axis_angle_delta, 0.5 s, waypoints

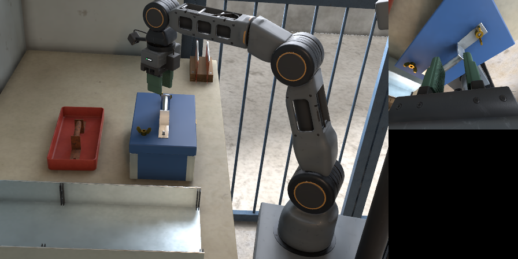R 477 -120 1001, -1 0 -100, -38 -92 0, 34. Base. Camera 212 1094 1648, 12 -84 -53, -98 -18 6

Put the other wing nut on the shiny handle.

position: 0.9 11.9 -1.6; rotation: -0.01 -0.01 1.00 16.8
